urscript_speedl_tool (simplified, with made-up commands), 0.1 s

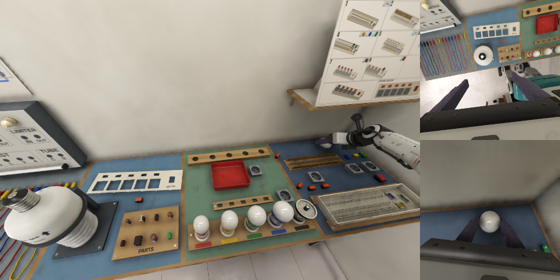R 608 527 543, 7 76 64, 99 0 -11, 59. L -368 100 79, 0 100 0, 99 0 10, 128. Base. Head -6 43. Camera 550, 0 68 73, 100 0 0

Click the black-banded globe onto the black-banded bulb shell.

right: speedl(in_tool([0.060, -0.001, -0.069, 0.00, 0.00, 0.00]), a=5)
right: rq_move(154)
left: speedl(in_tool([0.000, 0.000, 0.000, 0.00, 0.00, 0.00]), a=5)
left: rq_move(0)
set_base([0.000, 0.000, 0.00])
set_head([0.00, 0.00])
